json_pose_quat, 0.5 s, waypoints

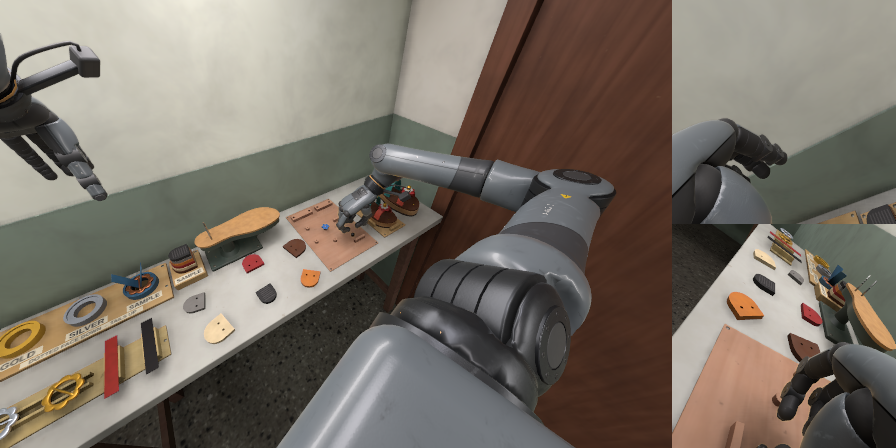R 386 -482 34, 4 6 -100, 50 86 7, 9, tips 17 29 107, 26 64 109, 6 44 75, -13 40 67. L 603 -52 339, 0 0 -100, -100 0 0, 96, tips 17 13 122, 29 -106 123, 6 -107 125, -18 -107 121. Camera 103 -64 539, 46 -55 -70, -77 -64 0
{"right": {"position": [0.386, -0.482, 0.034], "rotation": [0.009, 0.262, 0.964, 0.035], "gripper": 0.009, "thumb": [0.017, 0.029, 0.107], "index": [0.026, 0.064, 0.109], "middle": [0.006, 0.044, 0.075], "ring": [-0.013, 0.040, 0.067]}, "left": {"position": [0.603, -0.052, 0.339], "rotation": [0.000, 0.707, -0.707, 0.000], "gripper": 0.096, "thumb": [0.017, 0.013, 0.122], "index": [0.029, -0.106, 0.123], "middle": [0.006, -0.107, 0.125], "ring": [-0.018, -0.107, 0.121]}}

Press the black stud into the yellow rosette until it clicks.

{"right": {"position": [0.387, -0.482, 0.021], "rotation": [0.010, 0.262, 0.964, 0.034], "thumb": [0.018, 0.030, 0.107], "index": [0.025, 0.065, 0.109], "middle": [0.006, 0.044, 0.074]}, "left": {"position": [0.603, -0.052, 0.340]}}
